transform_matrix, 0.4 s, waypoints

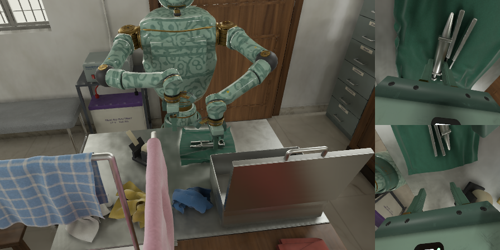R 469 -29 111, 1 0 -100, 100 0 1, 60. L 512 145 20, 1 1 -100, -99 -11 -1, 22. Base. Camera 1381 25 769, -81 0 -59, 3 100 -3
right matrix: -0.003 1.000 0.006 0.469 1.000 0.003 0.002 -0.029 0.002 0.006 -1.000 0.111; gripper: 0.060
left matrix: 0.111 -0.994 0.005 0.512 -0.994 -0.111 0.013 0.145 -0.013 -0.007 -1.000 0.020; gripper: 0.022
base: 0.000 0.000 0.000

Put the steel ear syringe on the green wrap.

right matrix: -0.003 1.000 0.005 0.469 1.000 0.003 0.002 -0.029 0.002 0.005 -1.000 0.111
left matrix: 0.030 -1.000 0.006 0.510 -1.000 -0.030 0.006 0.145 -0.006 -0.006 -1.000 0.019; gripper: 0.012
